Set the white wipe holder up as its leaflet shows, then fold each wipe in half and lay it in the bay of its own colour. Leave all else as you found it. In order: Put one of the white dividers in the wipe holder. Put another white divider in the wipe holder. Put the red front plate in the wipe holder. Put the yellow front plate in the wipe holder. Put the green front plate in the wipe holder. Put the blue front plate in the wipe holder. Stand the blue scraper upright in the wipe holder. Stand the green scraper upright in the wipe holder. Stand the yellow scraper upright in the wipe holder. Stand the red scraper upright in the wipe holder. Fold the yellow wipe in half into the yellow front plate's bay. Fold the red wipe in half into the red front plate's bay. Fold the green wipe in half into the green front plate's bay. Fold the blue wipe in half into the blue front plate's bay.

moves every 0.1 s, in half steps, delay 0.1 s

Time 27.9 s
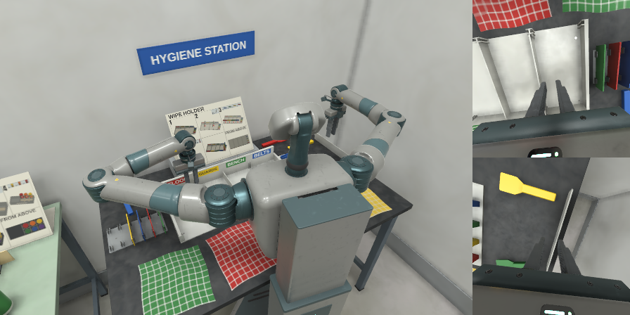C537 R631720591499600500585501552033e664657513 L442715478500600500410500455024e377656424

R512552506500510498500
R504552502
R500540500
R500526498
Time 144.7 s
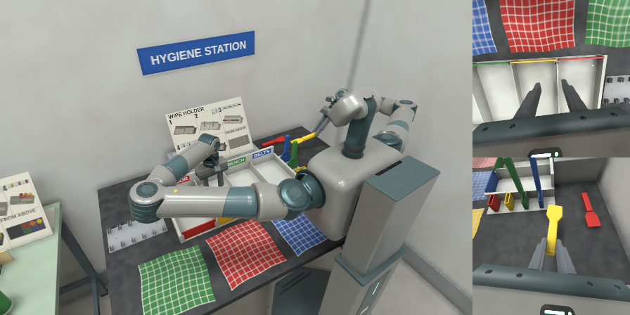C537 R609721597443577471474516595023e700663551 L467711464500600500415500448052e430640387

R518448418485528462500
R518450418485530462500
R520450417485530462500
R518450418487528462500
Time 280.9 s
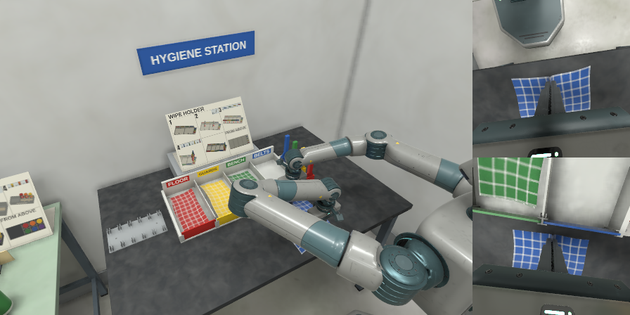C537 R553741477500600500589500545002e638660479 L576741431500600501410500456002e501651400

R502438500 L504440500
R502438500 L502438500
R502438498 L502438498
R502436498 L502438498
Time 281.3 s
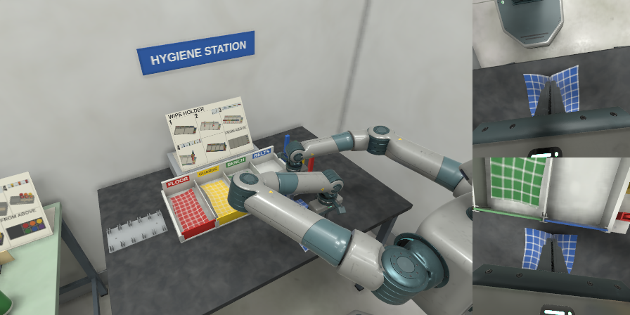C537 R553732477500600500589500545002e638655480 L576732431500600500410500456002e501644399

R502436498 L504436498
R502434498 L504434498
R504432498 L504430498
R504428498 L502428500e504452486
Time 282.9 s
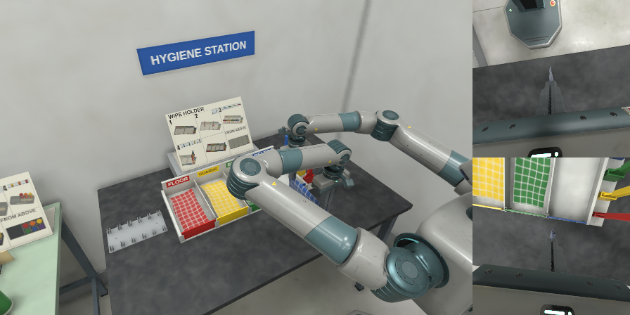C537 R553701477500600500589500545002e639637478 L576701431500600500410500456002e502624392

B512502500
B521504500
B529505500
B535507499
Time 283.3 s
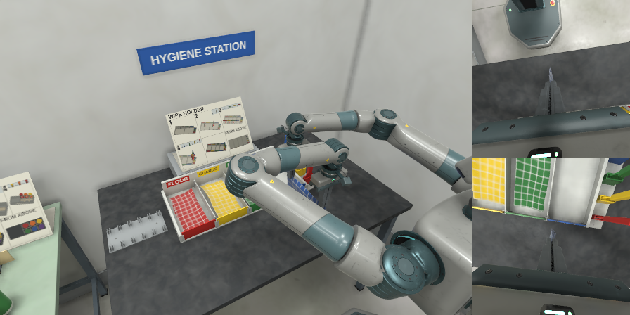C537 R551701481500600500589500545002e636637481 L574701434500600501410500456002e499624396

B541507499
B546508500
B549509500
B552510499
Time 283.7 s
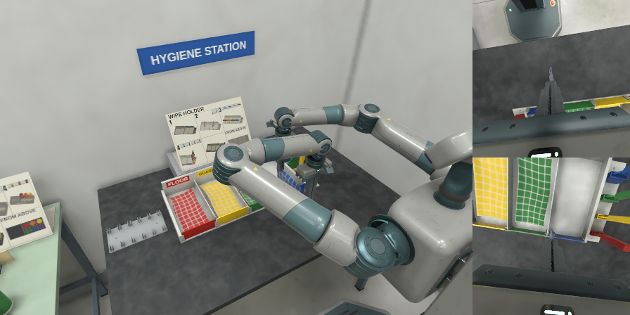C537 R541701495500600500589500545002e626637495 L564701449500600500410500456002e489624410

B554510499
B554510500
B553510500
B551509500
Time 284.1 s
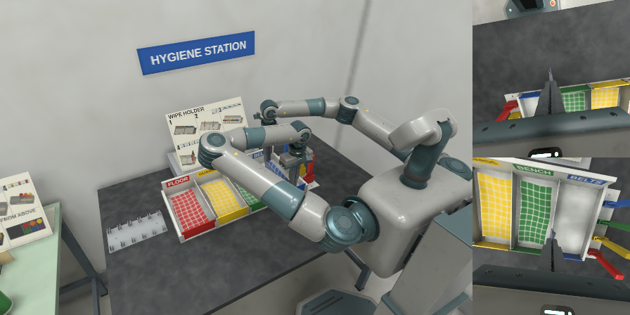C537 R527701514500600500589500545002e613637514 L550701467500600500410500456002e476624429

B547508499
B542508499
B537507500
B531506500
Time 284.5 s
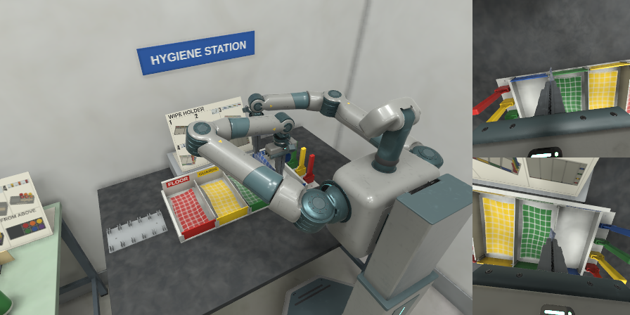C537 R515701531500600500589500545002e601637531 L538701484500600500410500456002e464624446

B524504500
B516503500
hold
hold
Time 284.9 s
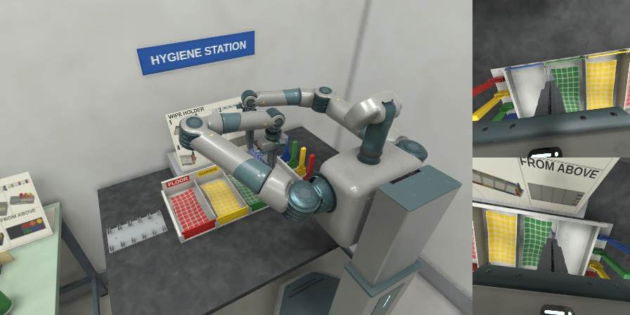C537 R509702540500600500589500545002e595637540 L532701493500600500410500456002e457624455

hold
hold
hold
hold
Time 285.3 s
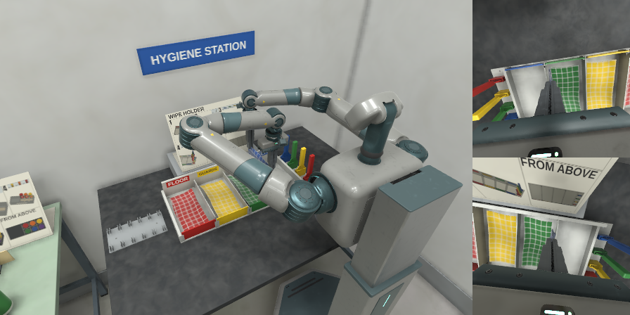C537 R509701539500600500589500545002e594637540 L532701493500600501410500456002e457624455

R502498500
hold
hold
hold
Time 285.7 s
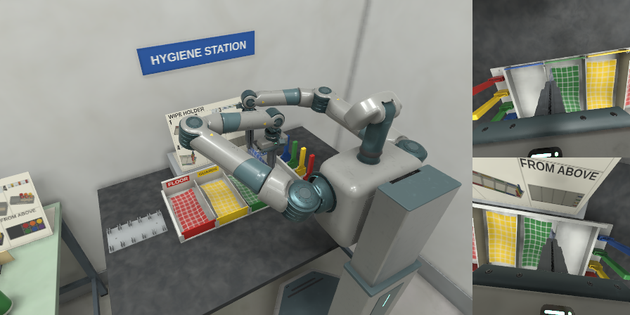C537 R509701539500600500589500545002e594637540 L532701493500600500410500456002e457624455

hold
R502500500 L502500500
R502504500 L500504500
R498516502 L496518502
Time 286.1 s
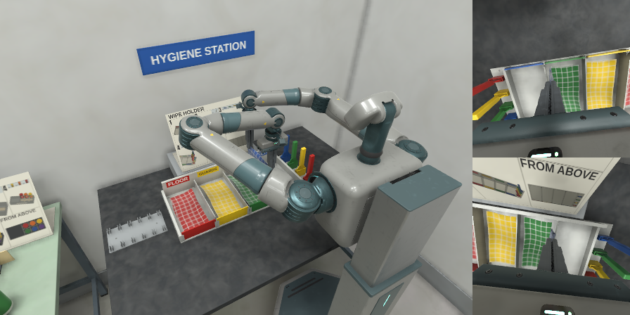C537 R509701539500600500589500545002e594637540 L532701493500600500410500456002e457624455

R494532504 L492532504
R490546506500502500500 L490546508
R490554510 L492554510
R500552512 L502552514
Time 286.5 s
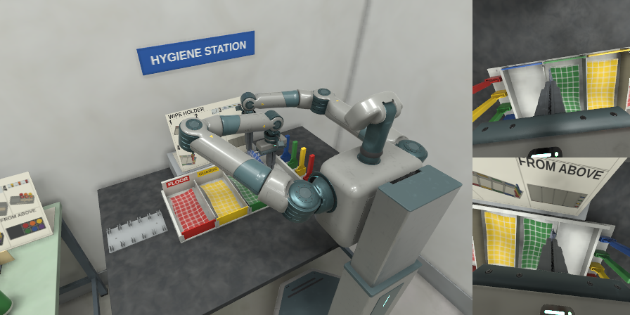C537 R508705540500600500589500545002e593640539 L530706494500600500410500456002e456628455

R514546514502500498500 L514546514502500498500
R528536515 L528538515502500496500
R538532517502500496500 L536532517e517522532
R543530519 L541530519502500496500e521520535
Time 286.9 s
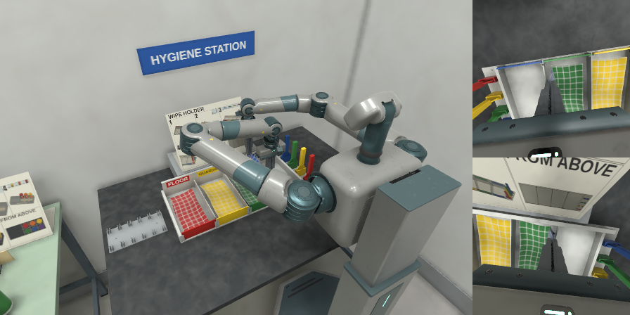C537 R508713542501600500590499544002e593644540 L531714496501600500410501456002e457633458

R543530519502500496500 L543528519502500496500e525518537
R543530519502500496500 L545530519502500496500
R543530519502500496500 L545530519504500496500
R542532517502500494500 L542532517504500494500
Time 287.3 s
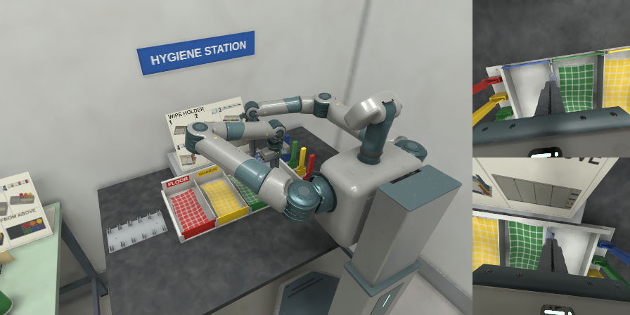C537 R515719546503600501590497544002e598647543 L537719499503600501410503456002e460636464

R542532517 L540532517
R540534515504500494500 L538534517504500494500
R538534515504500494500 L538536515504500494500
R538536517504502494500 L536536515504500494500
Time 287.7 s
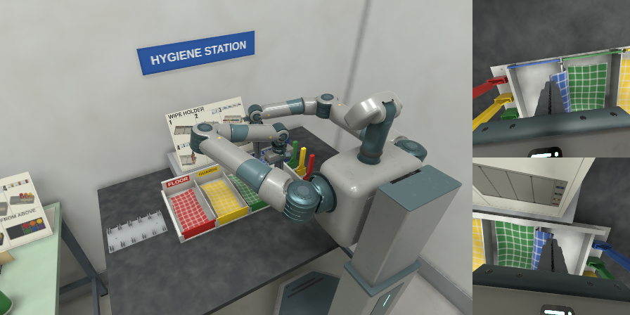C537 R521724548506600502589494544002e602649546 L544724502505600502410506456002e464640469

R536536515504500494500 L536536515504500494500
R536538515504500494500 L536538517504500494500
R536538515504500494500 L538538517504500494500
R538538517502500494500 L536538515504500494500
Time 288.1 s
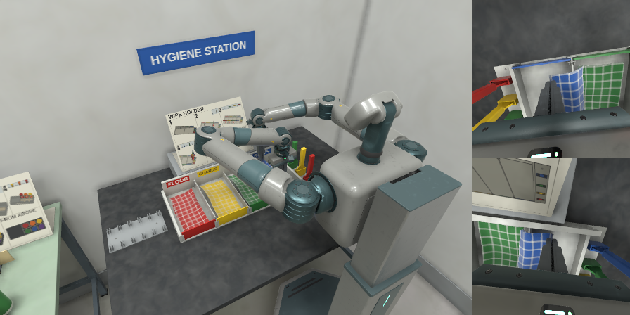C537 R526730551509600504589490544002e605652547 L549730505509600504411509456002e466646473

R536534515502500494500 L536536515504500494500e521530521
R534530515502500494500 L534532513504500494500
R532528513 L532528513
R532524513502500496500 L530524513502500496500
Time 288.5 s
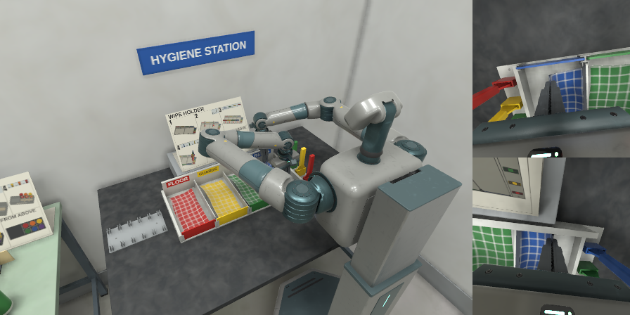C537 R532736554512599505589487544002e608654549 L555736508511599506411513456002e469651477

R530522511 L530522511502500496500
R528520511504500496500 L530520511502500496500
R528518511 L528518511502500496500
R526516511 L526516511502500496500
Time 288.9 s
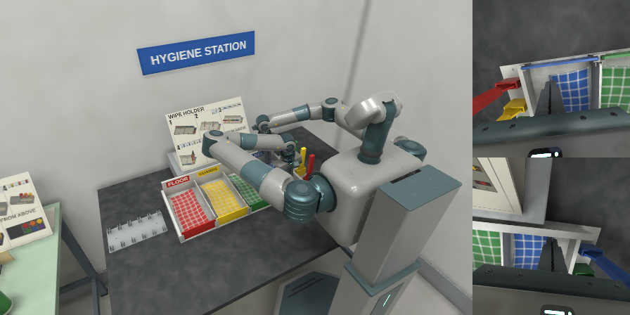C537 R537740556514599506589485544002e611656550 L559740510514599507411515456002e472654479

R524514509502500498500 L524514509
R518510506 L518510508502500498500
R512506502
R506504500500500498500
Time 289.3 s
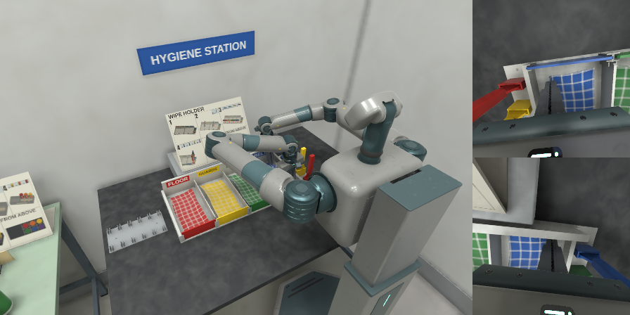C537 R540743558515599508588483544002e613657551 L563743512515599507412517456002e475657482

hold
L500502498
R502502498
hold
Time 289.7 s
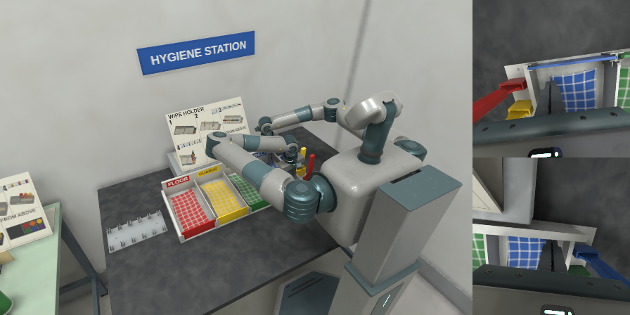C537 R541743558516598508588483544002e613657551 L564743512516598508412517457002e475657482

hold
R502502498500500500512 L500502498500500500512
hold
hold
hold
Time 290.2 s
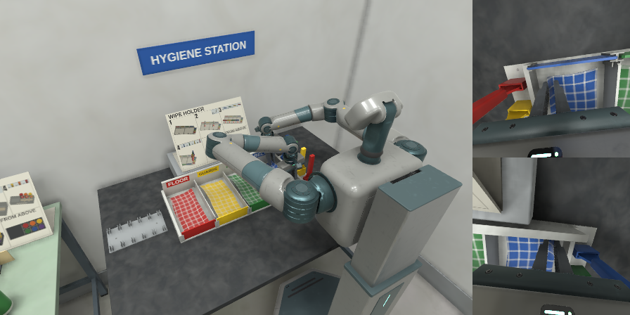C537 R541744558516598508588483544014e613658551 L564744512516598508412517457014e475658482

hold
hold
R500498498
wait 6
R502496498 L502496498
R502494498 L502494498
R502488500 L502488500
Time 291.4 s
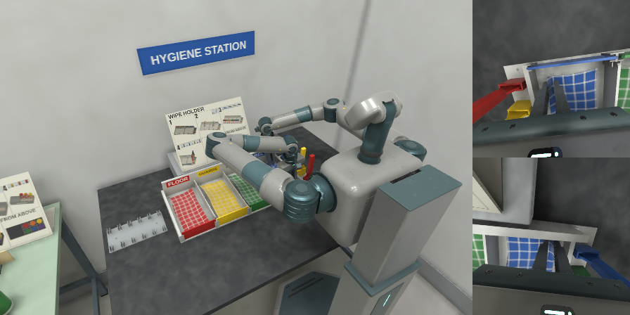C537 R541744558516598508588483544014e613658551 L564744512516598508412517457014e475658482

R504482500 L504484500
R504478500 L504478500
R504470498 L504470500
R502458498 L502458498
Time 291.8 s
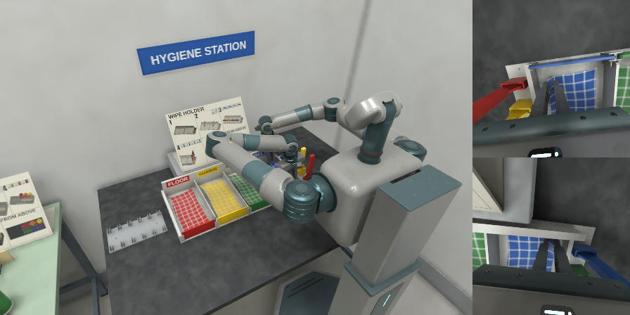C537 R541742559516598508588482544014e614656551 L564742512516598508412517457014e475657482

R500444498 L500444498
R498432496 L498432496
R496422496500500500505 L496424494500500500505e494448490
R494418494 L494418494500500502500e494438488
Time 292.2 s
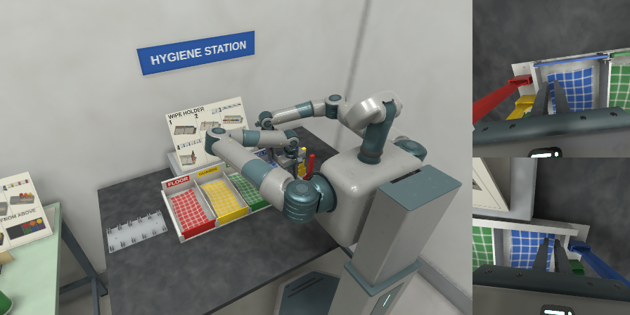C537 R541734558516598508588483544014e614652551 L564734512516598508412518456014e474652481

R490416490498500504525 L490416490498500504524
R484414484496500506500 L484414484496500508500
R479412481494500510529 L479414481494500510530
R475410477494500512500 L475412477492500512500
